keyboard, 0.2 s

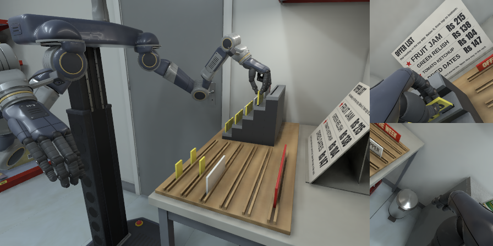R -258 203 383, 0 100 0, 88 0 -47, 96, tips 15 -12 123, 21 106 124, 4 106 125, -13 107 122, -28 104 102. L 305 141 885, 9 100 1, -89 7 45, 2, tips 15 -37 124, 24 -53 126, 7 -54 125, -10 -42 56, -22 -41 51. Base. Camera 378, -1 29 96, 100 3 0

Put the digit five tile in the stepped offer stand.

L> f3 x1
